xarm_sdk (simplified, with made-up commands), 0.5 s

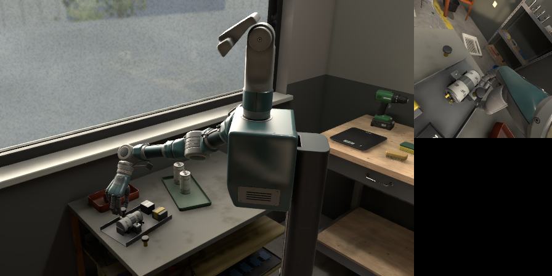R 575 -335 895, 0 0 -100, 21 98 0, 35, tips 15 22 124, 24 71 126, 6 72 125, -10 40 66, -22 39 59. Base. Camera 31 973 1800, 14 -91 -39, -99 -16 1
arm.set_servo_cartesian([574.6, -334.9, 895.2, -179.7, -0.2, 167.7])
arm.set_gripper_position(306)
arm.move_thumb(15.3, 22.1, 124.1)
arm.move_index(24.0, 71.3, 125.6)
arm.move_middle(6.0, 72.0, 125.3)
arm.move_ring(-9.8, 40.4, 65.6)
arm.move_little(-21.6, 38.9, 59.4)
base.move(0.0, 0.0, 0.0)

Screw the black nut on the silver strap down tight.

arm.set_servo_cartesian([573.0, -336.0, 895.6, -179.5, -0.2, 167.5])
arm.set_gripper_position(296)
arm.move_thumb(15.3, 23.5, 124.1)
arm.move_index(24.0, 69.3, 125.6)
arm.move_middle(6.0, 70.5, 125.3)
arm.move_ring(-9.9, 40.4, 65.5)
arm.move_little(-21.4, 38.9, 59.5)
